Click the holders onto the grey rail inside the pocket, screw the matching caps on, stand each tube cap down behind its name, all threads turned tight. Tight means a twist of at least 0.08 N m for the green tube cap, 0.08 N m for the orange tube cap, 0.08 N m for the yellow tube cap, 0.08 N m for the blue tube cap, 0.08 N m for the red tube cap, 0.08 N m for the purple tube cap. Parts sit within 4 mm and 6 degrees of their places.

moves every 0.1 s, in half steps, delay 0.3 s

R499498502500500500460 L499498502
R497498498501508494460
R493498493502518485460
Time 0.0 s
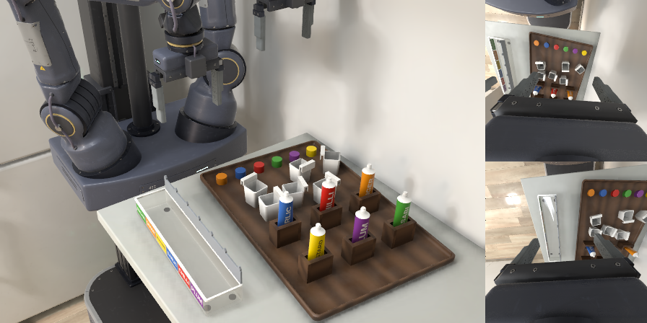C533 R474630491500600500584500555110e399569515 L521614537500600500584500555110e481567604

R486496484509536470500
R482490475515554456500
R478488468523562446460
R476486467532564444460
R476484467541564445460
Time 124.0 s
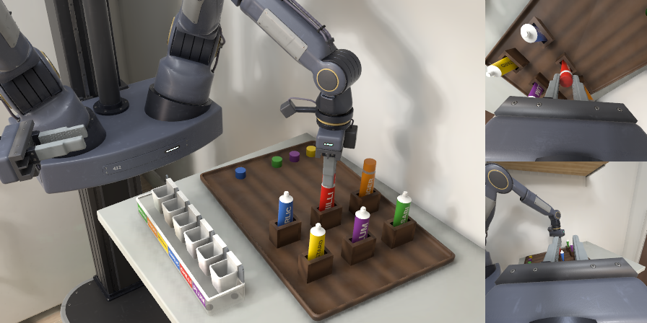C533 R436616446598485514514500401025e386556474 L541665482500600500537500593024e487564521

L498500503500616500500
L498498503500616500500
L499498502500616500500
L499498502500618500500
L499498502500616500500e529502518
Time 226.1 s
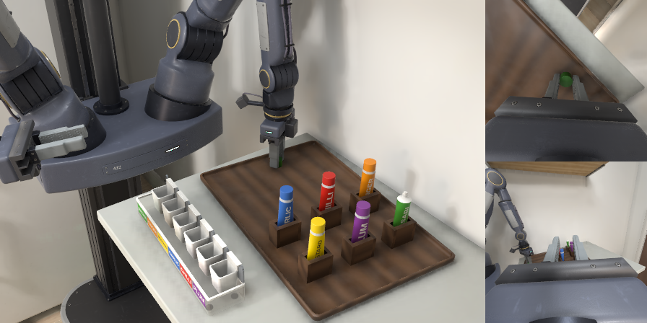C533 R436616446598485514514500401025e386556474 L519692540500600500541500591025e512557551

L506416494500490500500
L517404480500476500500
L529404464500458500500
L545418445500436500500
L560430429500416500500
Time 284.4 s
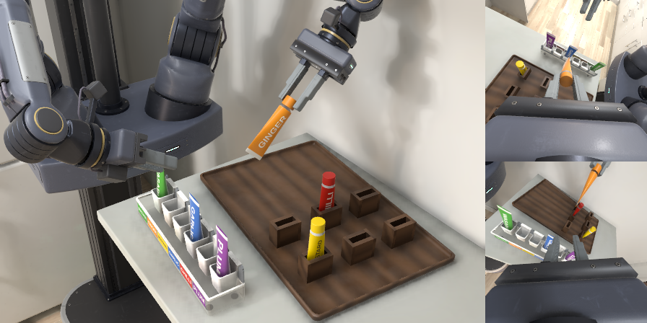C533 R466632450572550547569453445026e401553481 L516622482437565459430475567025e492551543

R458468519562506484500 L387498478468498556500e514528454
R471478513542502488500 L422500485476498539500
R482488510525500494500 L455500494485498524500
L481500500494500510500
hold
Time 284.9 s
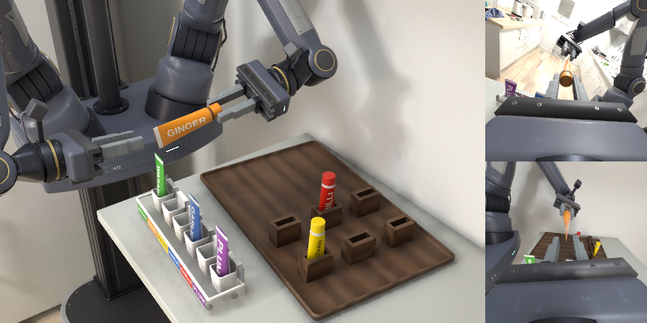C533 R454622455584505554554485417026e395557472 L484621474416509446447463576025e496554540

R501498503
hold
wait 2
R501498503
hold
hold
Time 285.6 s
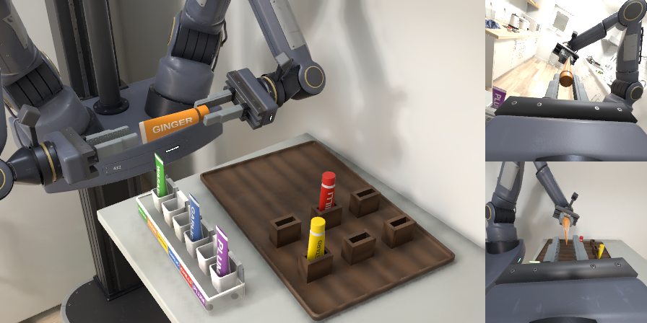C533 R453621456584500555555490417026e394559470 L480621474416500445449463578025e497556536

R500500504
hold
R502500504
R518500513501500498500
R532500524500500496500
R538500530
R535500526
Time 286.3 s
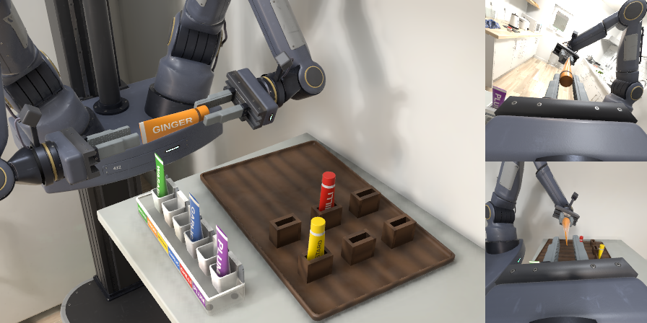C533 R453622456584500555554490417026e394559471 L480621474416500445449463578025e497556536

R525500520 L499498502
R516500512
R507500507
hold
R498498503
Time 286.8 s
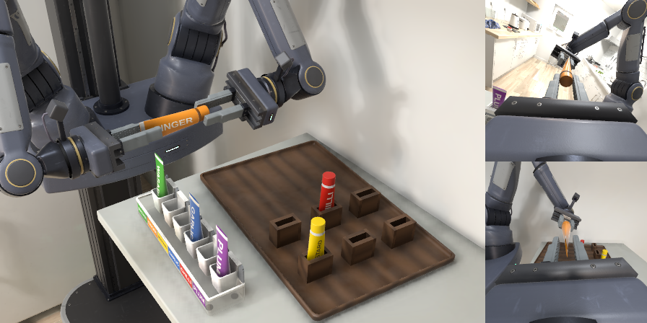C533 R462622462584499555554489417026e397558472 L480621474416500445449463578025e497556536

hold
hold
hold
R499498502500500500481
hold
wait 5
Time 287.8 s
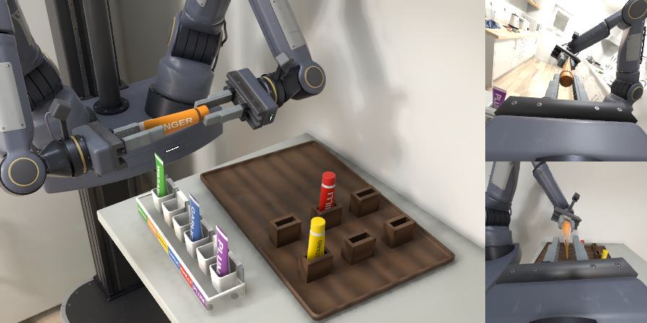C533 R463622463584499555554489417022e397558472 L480621474416500445449463578025e497556536

hold
R499500502500500500497
hold
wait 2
L499498502500500500509
hold
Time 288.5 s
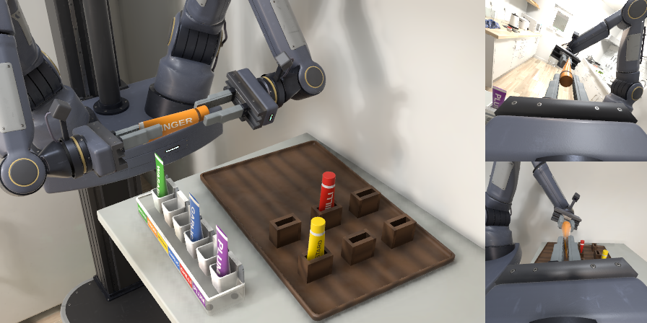C533 R463622463584498555554489417008e397558472 L480621474416500446449463578025e497556536

hold
R501498503
L505498508
L513496513
L529494518501500498500
L547496519505500491500
R499502506492500502500 L556510508511500481500
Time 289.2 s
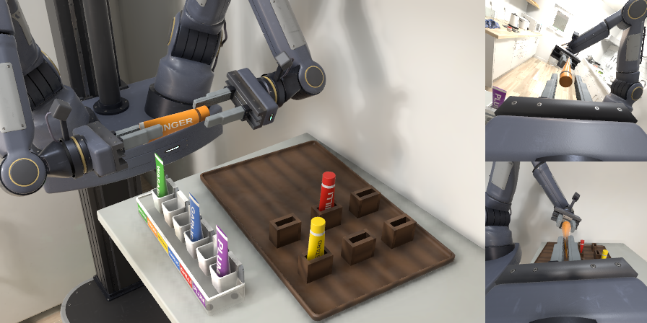C533 R463622463584499555554489417008e397558472 L480621474416500446449463578034e498556536

R501508510481500505500 L558530489518500467500e491500492
R503518518462498509500 L554544470524500456500e476504478
R503530525440494517500e490464555 L550550460529502452500e469506470
R502538532426488521500 L551552459530502450500e468512464
R501538533421480522500 L553552460528500449500e467516459
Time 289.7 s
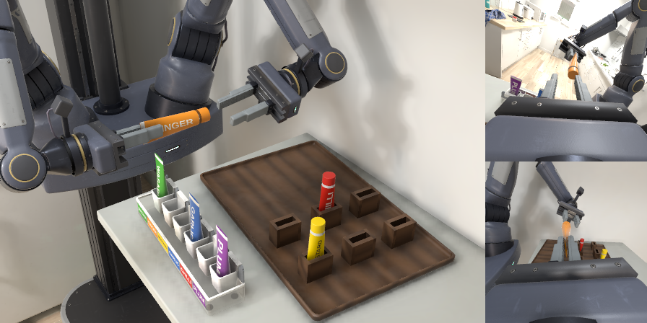C533 R463623464584504555555485418008e397557474 L492624475417516446444464575034e499556538

R500538531424474524500 L553552460528500449500e464522452
R500538531425470527500 L553550460531502449500
R498538529428466529500 L554550461530502450500
R497536528430458530500 L557548460528502449500
R495534527435454533500 L556548462528502449500
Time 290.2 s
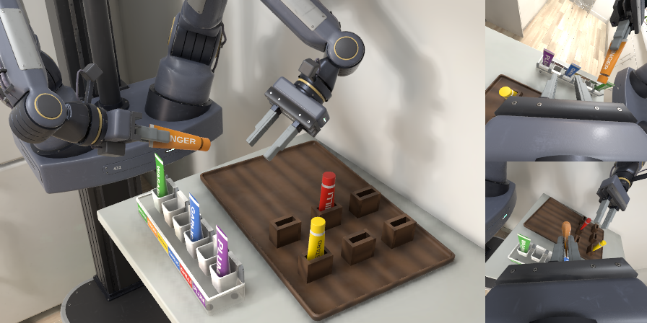C533 R464634472568557546573450453008e390546493 L508639463438567460430475567034e489561525

R495534527439450538500 L556546462530502450500
R495532527446448542500 L555544463530502450500e470572435
R495530527452446544500 L553540467528502454500e475576440
R494524522463454538500e568502551 L542532474522502464500
R495516516475468529500 L528520484515500476500
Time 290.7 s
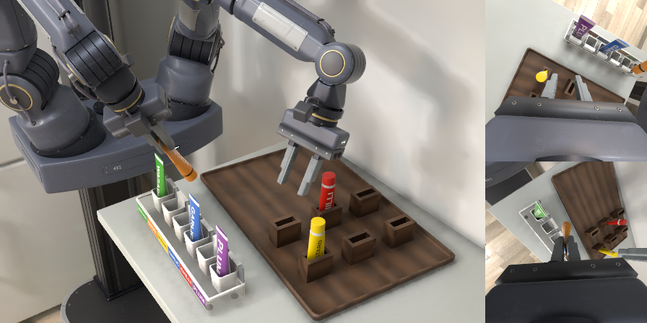C533 R463643478535591523592462510008e392543503 L521650453471594481424489564034e482571513

R495508511486480519500 L517510492509500485500
hold
hold
hold
hold
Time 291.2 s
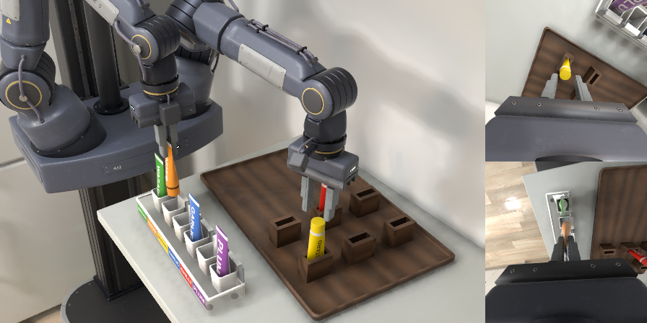C533 R462648483500600500587500549008e407544514 L532658446500600500423500564034e478586503

R500518504498500499500 L496516502
R500538504 L495532501
R500554504 L497534501
R499558502 L499526502
R497552501 L499514502
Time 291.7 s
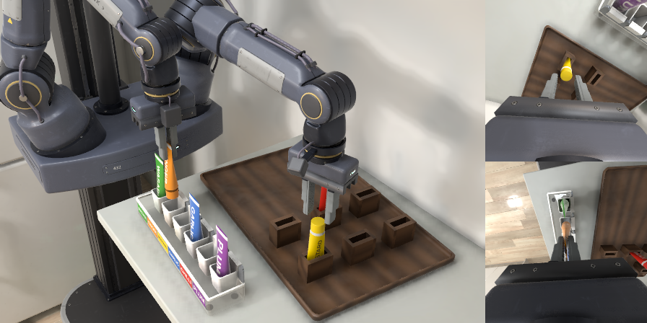C533 R462651483500600499587501550008e408544514 L532660446500600500423500564034e478586502

R497542501
R499528502
R499518502
hold
hold
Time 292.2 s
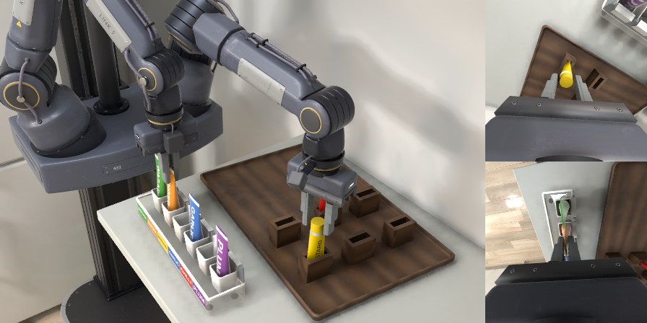C533 R462665483500600499587501549008e417547512 L532665446500600500423500564034e478589501

hold
R499500502500500500518 L499498502500500500488
hold
hold
hold
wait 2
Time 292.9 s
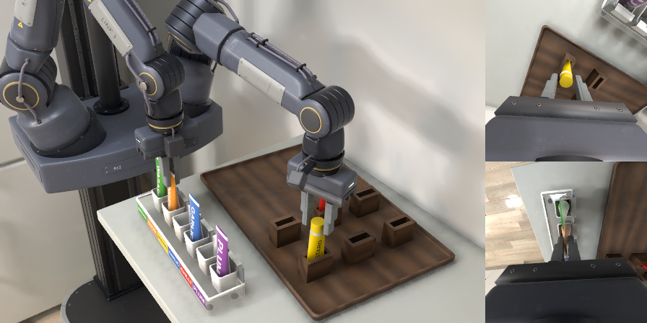C533 R462666483500600499587501550013e419548511 L532665446500600500423500564034e478589501

R499488502 L498488503
R499468502 L498470503
R497444501502504497500 L497446501
R496420495506510490500 L497422501
R495416485518524478500 L486410508495500509500
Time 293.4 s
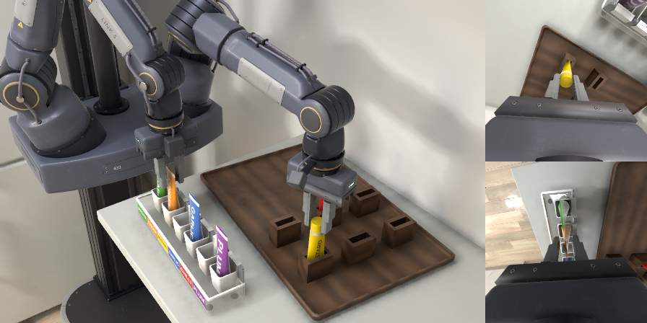C533 R462665483500600499587501550026e418548511 L532664446500600500423500564025e478588501

R493430477531540465500 L467408515486498522500
R490444470542552458500 L445418525477498538500
R489454468549554457500 L425434534467498550500
R489460468556550462500e457508460 L417452541463496557500
R492462467561548465500 L415464544463496561500e522438572
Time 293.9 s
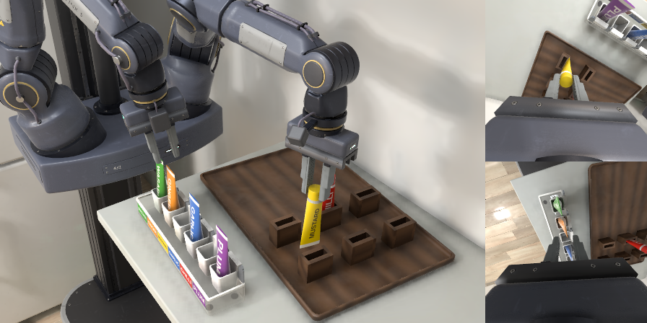C533 R462648480516598511593481533026e399543507 L528645448493600495423497563025e479578507

R491460464565544467500 L415470544461496563500
R488458462570540470500 L415470544463496564500
R487458464573534472500 L416468545464498563500
R487458464578530472500 L418468546463498564500e541484541
R484456465580522476500 L421468545464498563500e539496524
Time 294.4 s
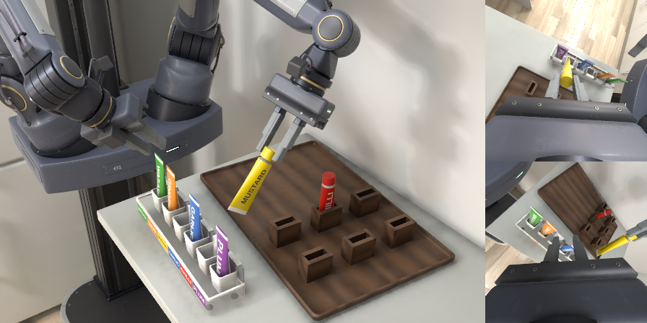C533 R458635469562567541578449464026e388546493 L505632459443572462428477565025e486557530

R482456461582516477500 L423468549464500563500e539506512
R485464467570510482500 L436472543469500551500e535512500
R487474478552504487500 L457480532477500538500e524512491
R494482491531500491500e499522467 L477488519488500523500
R497492498 L489494510
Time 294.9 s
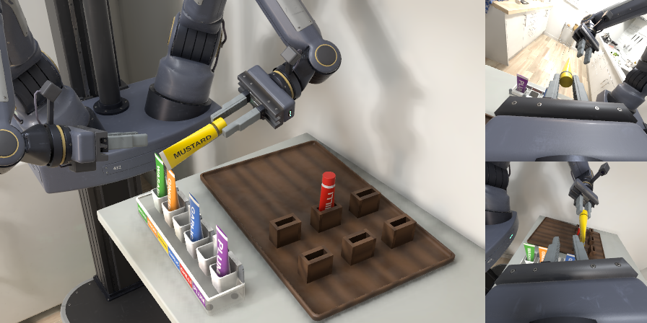C533 R454624458583515554556477420026e394556474 L484623471417516446445463575025e496555538

R499498502503500499500 L498498503499500502500
hold
hold
hold
hold
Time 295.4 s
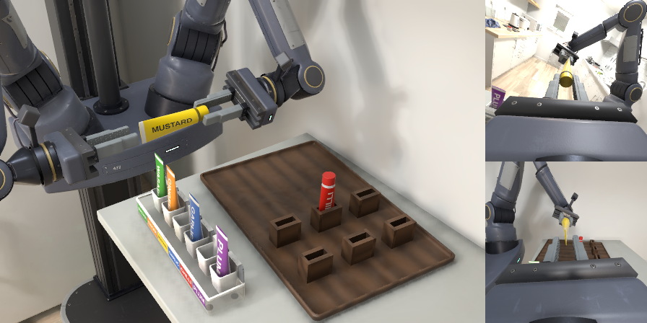C533 R453621456584500554554490416026e394559470 L480621474416500445449462577025e498556536

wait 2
R517500515503500499500
R534502525
R539500528
R535500526
R527498521
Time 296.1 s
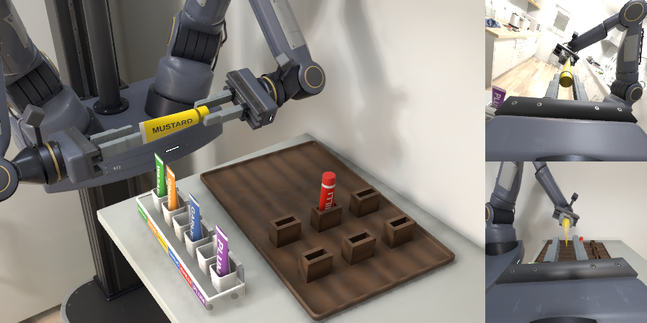C533 R455622458584499554554491416026e394559470 L480621474416500445449462577025e498556536

R515498514
R506500509
hold
R499498502
hold
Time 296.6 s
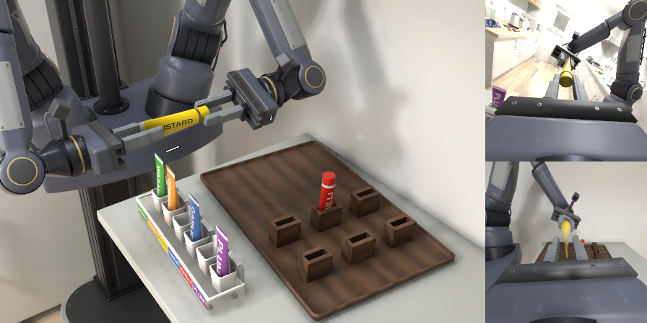C533 R463622463584499554554491416026e397558472 L480621474416500445449462577025e498556536

R499498502
hold
R499498502500500500481
hold
hold
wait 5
